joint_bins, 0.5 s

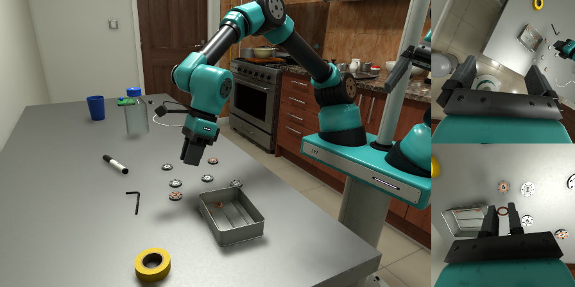R joints -9 49 76 149 -38 39, 760 -66 99, 38 5 -92, -18 -98 -13, 21. L joints -8 0 126 -40 25 -129, 524 303 303, 57 -9 -81, 22 -94 26, 94. Camera 1044 505 407, -49 -78 -39, -85 53 1

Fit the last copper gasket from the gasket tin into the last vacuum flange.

160 135 109 148 81 79 52 128 128 128 128 128 128 255
